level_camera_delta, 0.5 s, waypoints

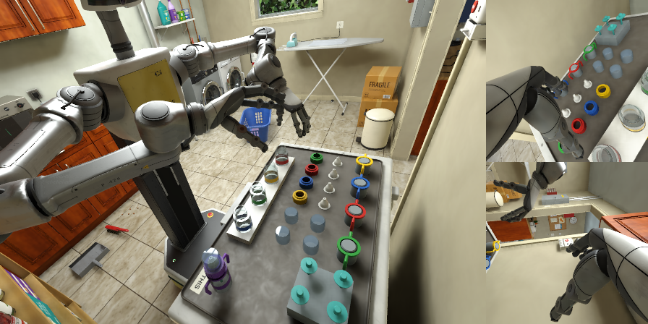R 22 238 445, 85 51 -13, 39 -45 80, 104, tips 9 -10 133, 25 112 135, 7 113 135, -11 113 131. L 110 422 739, 0 100 0, -60 0 80, 104, tips 9 10 133, 25 -112 135, 7 -113 135, -11 -113 131. Base. Camera 658, -10 60 80, 99 16 0

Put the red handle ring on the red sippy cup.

R448633473558566572500t500500500i500500500m500500500r500500500 L500500500 B500500500
